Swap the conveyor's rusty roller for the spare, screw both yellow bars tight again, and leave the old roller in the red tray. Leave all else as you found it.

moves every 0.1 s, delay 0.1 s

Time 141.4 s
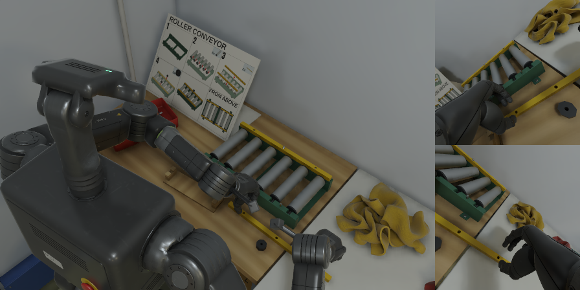C547 R568742379500600500567500574027t515526624i524569625m506568625r490540566l479539559e536717287 L523742419500600500433500426027t515474624i523432626m506432625r490460566l479461560e449693456

R499515500t501509498i499496500m500496499r500500498l500500499 L499514500e495519494
R498517500t499495501i500501501m500502501r500500501l500500501 L499517500e495521493
R498517500t499498501i501500501m500499501 L499517501t500497500i500504500m500502500e495519493
R499512500t499500501i501497500m500497501r500500501 L499513501t500495500i500506500m500505500e497513495
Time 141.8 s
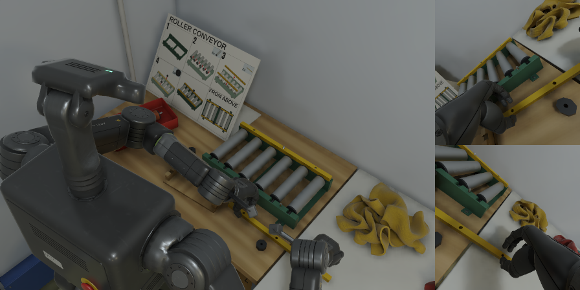C547 R567749379500600500567500574023t515529624i523567625m506566625r490540566l479539559e532719287 L523748419500600500432500427025t515473624i523433626m506433625r490460566l479461560e447701454

R500508500500501500500i500495500 L499508500i500506500e498508496
Rt500504500i500494500m500495500 Lt500496500i500506500m500505500
R499501501t500503500i500495500m500495500 Lt500496500i500506500m500505500
Rt500503500i500495500m500495500 L500500501t500496500m500505500
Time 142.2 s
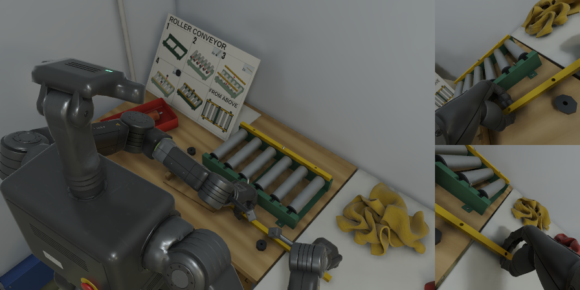C547 R567751378500600500568500573014t515533624i524562626m506561625r490540566l479539560e531719286 L523751419500600500432500427014t515468624i523440626m506439625r490460566l479461560e446703454

Rt500501500i500495500m500498500 Lt499500500i500502499m500502500
Rt501508498i499496499m500497498r500500499l500500499 Lt501490497i499506498m500503498r500500499l500500499
Rt502518494i498493497m500493496r500500497l500500497 Lt502481493i499510496m500507496r500500497l500500497
Rt503526489i498490495m500489494l501500497 Lt503474489i498513495m499510495l501500497
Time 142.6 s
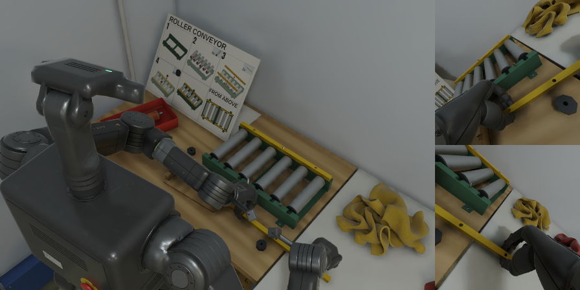C547 R567751378500600500568500573011t515533624i524558626m506559625r490540566l478539559e531719286 L523751419500600500432500427010t515467624i523442626m506442625r490460566l479461559e446703454

Rt503524490i498489495r500500497 Lt503476490r500500497
Rt503524490i498488495m499488494r500500497l501501498 Lt503476490i497514494m499511495r500500497l501499497
R499496501l501500498 L499497500
R499492501r500500497l500500498 L499493500r500500497
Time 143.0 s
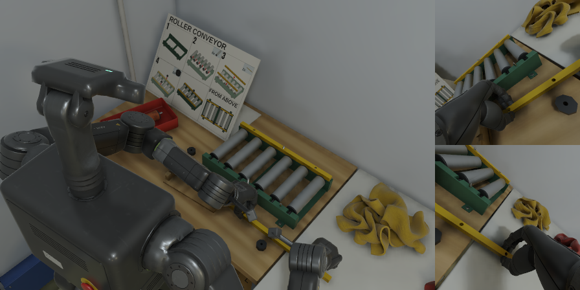C547 R567751378500600500568500573009t515535624i524559625m507559625r490540562l479540556e531719286 L523751419500600500432500427008t515465624i524442626m506442625r490460562l479461555e446703454

R500483501t503523491m499488495r500500497l500500498 L499483501r500500497l500500498
R500473501 L499473501
R499465502r500501497l500501498 L499464502r500499497l500500498
R497459505 L498460504e506478508
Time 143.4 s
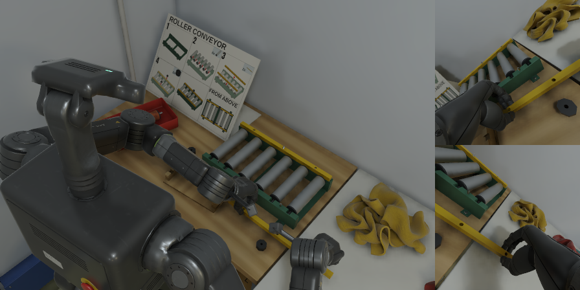C547 R567744379500600500568500573009t515535624i524559625m507559625r490540559l479540553e533718287 L523744419501600500432500427008t515465624i524442625m506442625r490460559l479460553e446701454

R494462513 L494462512e502468515
R489469523r500501499l500501499 L489469523r500499499l500499499e492468521
R484478536 L484479535
R480486546500499500500 L480487546
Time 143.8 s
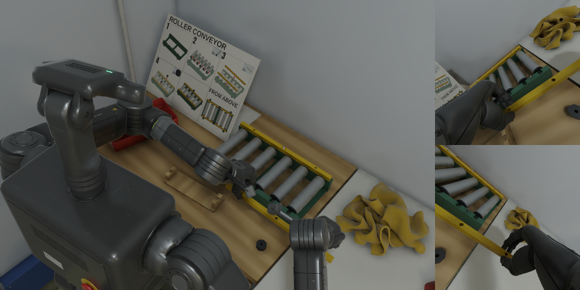C547 R565731384500600500568500573009t515535624i524559625m507559625r490541557l478541552e543714292 L521731425501600500432501426008t515465624i524442625m506442625r490459557l479460552e446691460

R477492552r499501499l500500499 L477493552r499499499l500499499
R476495555 L475495554
R476496554 L475496552
R477497551 L477498550
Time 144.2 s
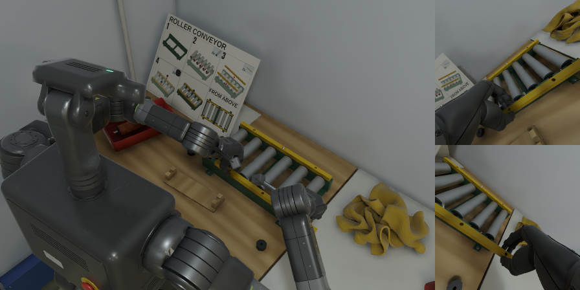C547 R556729403500600500568500574009t515535624i524559625m507559625r490542556l478542551e555715313 L512728444501600500432500427008t516465624i524442625m506442625r490458556l478458551e431688469

R480500542 L481501542
R485503531 L485505530
R491505518 L490506518
R495506508 L495506508501499500500
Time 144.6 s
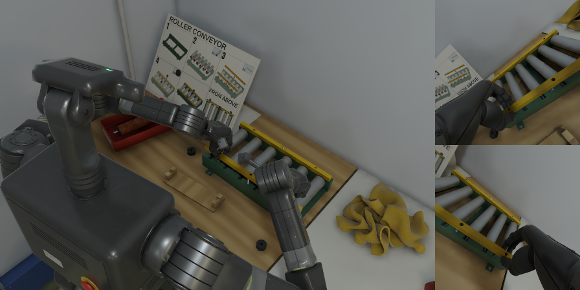C547 R550729418500600499567500574009t515535624i524559625m507559625r490542556l478542551e554721335 L505729459500600500432500427008t516465624i524442625m506442625r490458556l478458551e417687474

R498504502 L498504502
hold
L499500499
hold
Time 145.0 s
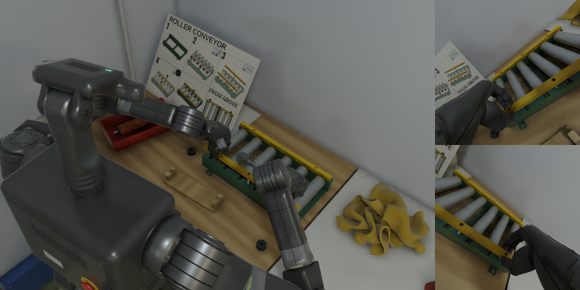C547 R549731420500600500567500574009t515535624i524559625m507559625r490542556l478542551e553722336 L505731460500600500433500426008t516465624i524442625m506442625r490458556l478458551e415688474

hold
R499499499
hold
L499499498
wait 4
L499499500500501500500
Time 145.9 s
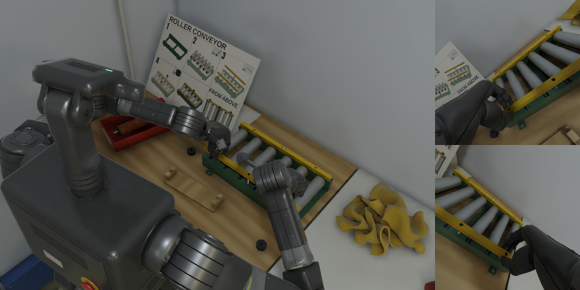C547 R549731419500600500567500574009t515535624i524559625m507559625r490542556l478542551e553722336 L505731460500600500433500426008t516465624i524442625m506442625r490458556l478458551e415688474

R498499500
R498500500 L499500500
R498504500 L499503500
R499507500 L499506500
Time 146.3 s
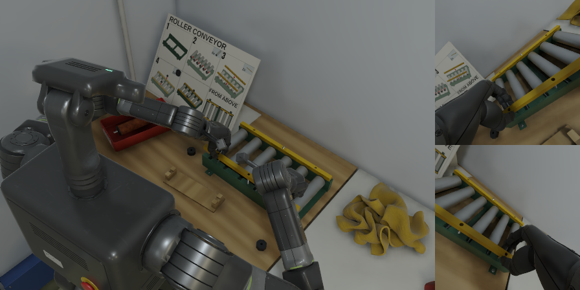C547 R549732419500600500567500574009t515535624i524559625m507559625r490542556l478542551e553722336 L505731460500600500432500426008t515465624i524442625m506442625r490458556l478458551e415688474

R499507500 L499507500
R499504500 L499505499
R499502500
L499500499
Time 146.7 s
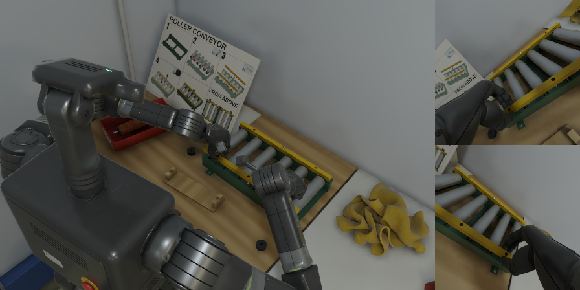C547 R549734420500600500567500574009t515535624i524559625m507559625r490542556l478542551e552723335 L505734460500600500432500426008t516465624i524442625m506442625r490458556l478458551e415690474

hold
hold
Li497515494m500510495r500499500
hold
R498498499
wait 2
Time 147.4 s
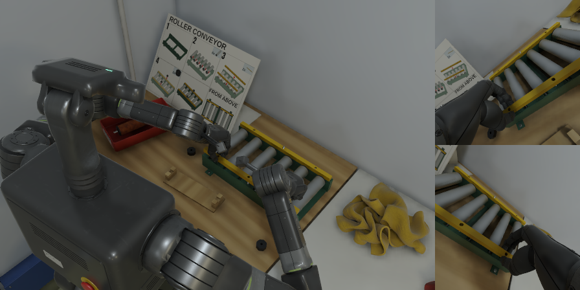C547 R549734419500600500567500574009t515535624i524559625m507559625r490542556l478542551e552723334 L505734460500600500432500426008t516466624i524442625m507442625r490457556l478458551e415690474

hold
Ri498488496m499487494r500501500
L500499500
R499500500 L500500500
R499502500 L500502500
R499506500 L499506499
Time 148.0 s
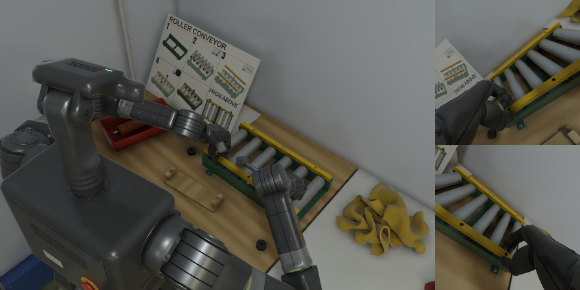C547 R549735419500600500567500574009t515535624i524558625m507558625r490543556l478542551e552723334 L505734460500600500432500426008t516466624i524442625m507442625r490457556l478458551e415690474

R498509500 L499509499
R498509500 L499509499
R498506500 L499506500
R499503500
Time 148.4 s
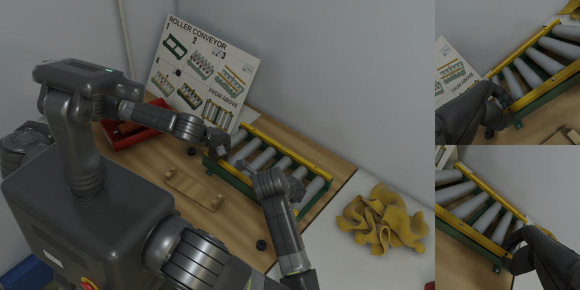C547 R549738419500600500567500574009t515535624i524558625m507558625r490543556l478542551e551724333 L505738460500600500432500426008t516466624i524442625m507442625r490457556l478458551e415692473

hold
hold
Rt502518493i498492497m499491496 Lt502482494i497512496m499507497
Rt501506498i499497499m500497499 Lt501494498i499504499m500502499
Rt500499500i500501500m500501500 Lt500501500i500499500m500499500
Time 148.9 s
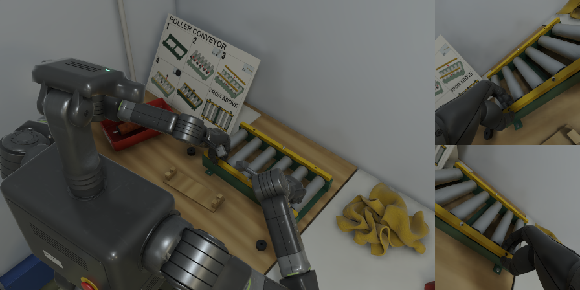C547 R549739419500600500567500574009t515534624i523558625m507558625r490543556l478542551e551724332 L505738460500600500432500426009t516466624i524442626m507442625r490457556l478458551e414692473

Rt500499500 Lt500501500m500499500
Rt500499500i500502500m500502500 Lt500501500i500498500m500498500
Rt500501500i500501500m500500499 Lt500499500i500500499m500500499
R499496499t500497500i500503500m500503500 L499496500t500502500i500497500m500497500
R499491499t500492500i500508500m500508500r500500503l500499501 L499492500t500508500i500491500m500492501r500502503l500501501
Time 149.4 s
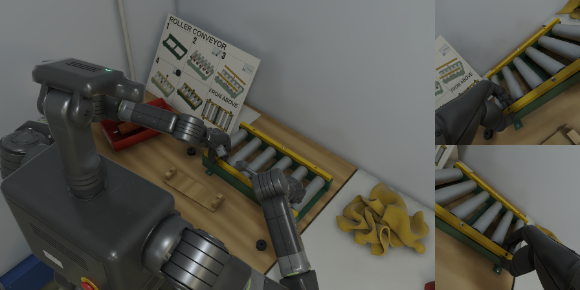C547 R549739420500600500567500574013t515532624i524561625m507560625r490543556l478542551e551724332 L505738460500600500432500427013t515468624i524440625m507440624r490457556l478458551e414692473

R499483499t500492500m500508500r500499504l501498505 L499484500r500502506l500502505
R498478499500499500500t500498500i500502500m500502500r500496505l501499504 L498478500500501500500t500502500i500498500m499498500r500501504l500501504
R497476497500496500500t500496500i500504500m500504500r500498505l501499503 L496476502500502500500t500503500i500496500m499496500r500500503l501501506
R496478494500493500500t500493500i500508500m500508500r500501504l501498503 L494479504500503500500t500507500i500492500m499492500r500500502
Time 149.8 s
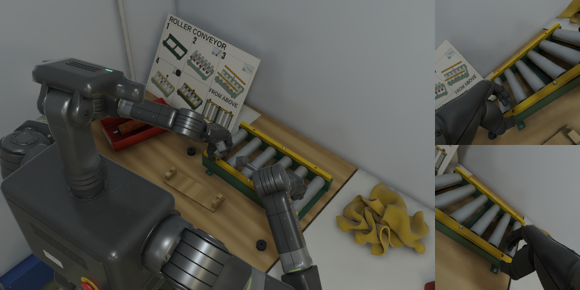C547 R549733419500600500567500574026t515526624i524567625m507567625r490540561l478540555e552723334 L505732460500600500432500427026t515474624i524433626m507434625r490459561l478460555e415690474

R494486490500488500500r500501503l501498503 L491486507500505500500l501501504
R492492488500484500500r500500502 L489492509500507500500r500500502l500500502
R490498486500481500500 L487498510500508500500r500500502e478493505
R490499485500480500500r500499501l500501501 L486500511500508500500r500500502
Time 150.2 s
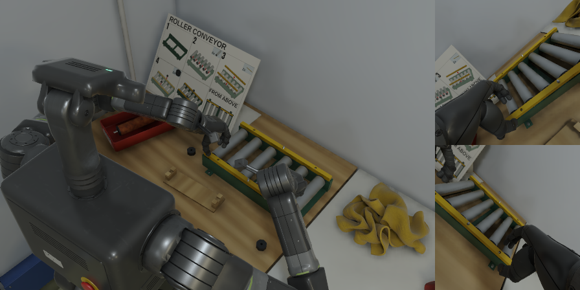C547 R547728416500600500554500584041t515519624i524575625m507575625r490541565l479538558e555720332 L502728463500600500427500432041t515481624i524425626m506425625r490459563l478461559e411687475

R490500484500479500500r500500501 L486501512500509500500r500500502
R490500484500479500500r500500501 L486501512500509500500
R490501484500480500500l500501501 L486500512500509500500
R490501485500480500500l500500501 L486501512500508500500
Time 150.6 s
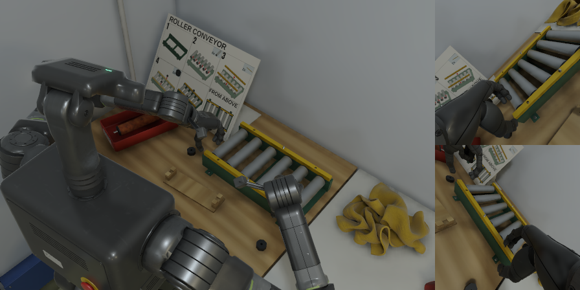C547 R543729410500600500529500596042t515518624i524575625m507575625r490540566l479539559e557716321 L497729467500600500419500441042t515482624i524425626m506425626r490459565l478461559e402685476

R491501485500480500500 L486501512500508500500
R491500485500479500500 L486501512500508500500r500501501
R491501485500479500500 L486500512500509499500
R490501485500480500500 L487501512500509499500
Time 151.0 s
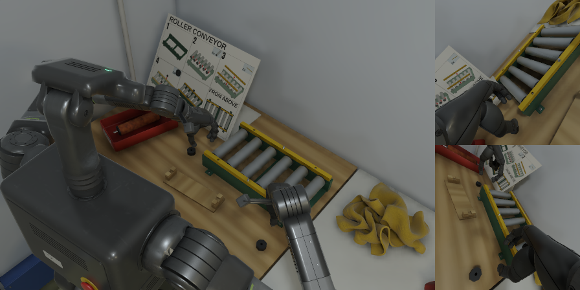C547 R540729403500600500499500600042t515518624i524575625m507575625r490540566l478539560e558708308 L491729472500600500413500451042t515482624i524425626m506425626r490460566l478461559e392684476

R491501485500480501500 L487501512499509500500
R491500485500480501500 L487501512499508500500
R491501485500480500500 L486501512500508500500
R491503486500480500500 L487503511500508500500
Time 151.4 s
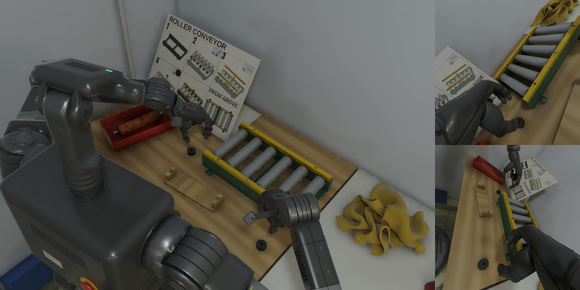C547 R537730398500600500476500597042t515518624i524575625m507575625r490540566l478539560e559703303 L487730476500600500408500460042t515482624i524425626m506425626r490460567l478461559e387683476

R492508487500483500500 L488508509500507500500
R494513490500486500500e495501493 L491513508500506500500
R495519493499491500500 L494519505
R497521497 L497521503500502500500
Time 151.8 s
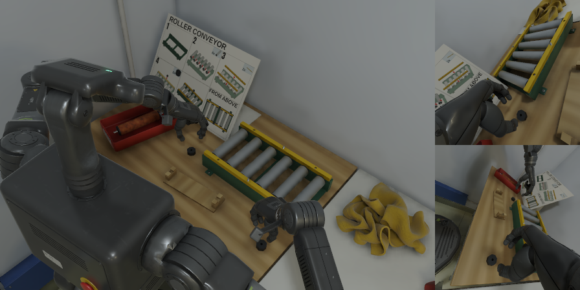C547 R534734394500600500454500589042t515518624i524575625m507575625r490540566l478539560e557701298 L483734480500600500405500469042t515482624i524425626m506425626r490460567l478461559e381684474

R499519499 L498519501e499505498
R499513500 L499513500
R500506500 L499506500
hold
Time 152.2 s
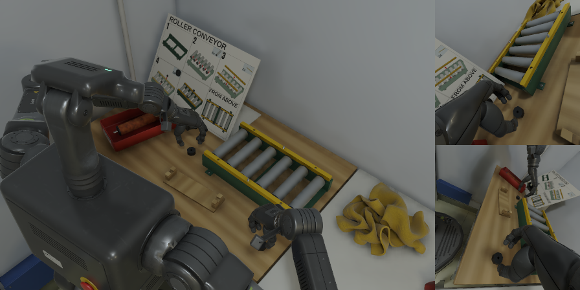C547 R534740393500600500454500589042t515518624i524575625m507575625r490540566l478539560e555703297 L482740480500600500405500470042t515482624i524425626m506425626r490460567l478461559e381686474

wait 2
R499499500500499500500
hold
L500500501
hold
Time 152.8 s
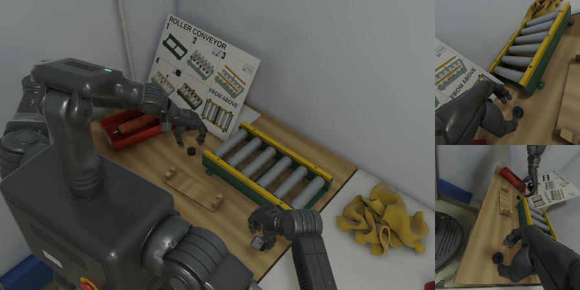C547 R534740393500600500453500588042t515518624i524575625m507575625r490540566l478539560e555703297 L482740480500600500405500470042t515482624i524425626m506425626r490460567l478461559e381686474

hold
L500499500
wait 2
R500501500 L499501500
R501504500 L499504499
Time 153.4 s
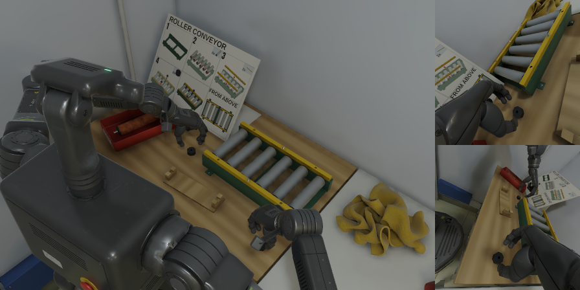C547 R534740393500600500453500588042t515518624i524575625m507575625r490540566l478539560e556703297 L483740480500600500405500470042t515482624i524425626m506425626r490460567l478461559e381686474

R501508500 L499508499
R501511499501501500500 L500511498
R501513500 L500514499
R501515500 L499516499
